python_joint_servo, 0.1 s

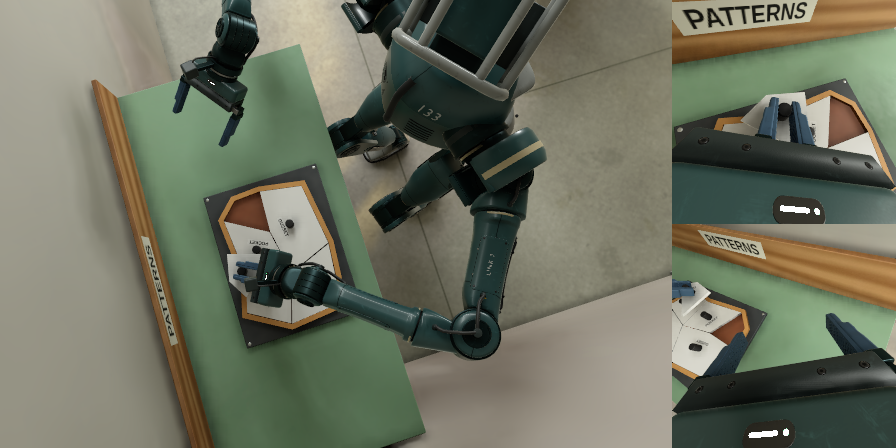R joints 95 64 -82 126 -116 60 46, 503 -183 149, 71 30 -64, 40 -92 0, 110. L joints 103 47 -107 100 -96 32 17, 590 120 86, 57 -51 -64, -67 -74 -1, 17. Torso joints 294. Base. Camera 438 234 1154, -7 -9 -99, -86 51 1
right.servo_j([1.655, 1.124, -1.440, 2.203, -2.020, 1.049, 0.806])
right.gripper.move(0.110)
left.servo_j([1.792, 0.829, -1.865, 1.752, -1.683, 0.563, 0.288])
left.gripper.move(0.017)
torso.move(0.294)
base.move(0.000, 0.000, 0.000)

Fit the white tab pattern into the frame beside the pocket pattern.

left.servo_j([1.726, 0.816, -1.785, 1.691, -1.386, 0.583, -0.137])
left.gripper.move(0.000)
